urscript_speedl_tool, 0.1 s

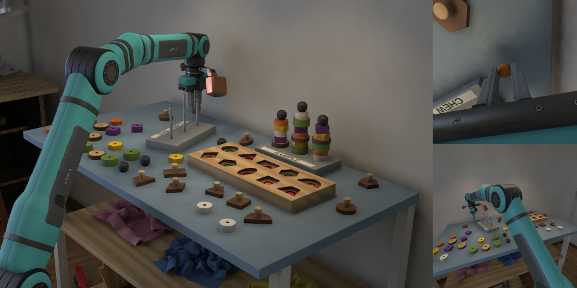R -70 640 2110, -1 100 1, 74 0 67, 19. Camera 1512, 0 34 94, 100 -1 0

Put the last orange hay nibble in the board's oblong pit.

speedl(in_tool([-0.210, 0.003, -0.117, -0.02, 0.04, 0.67]), a=5)
rq_move(218)
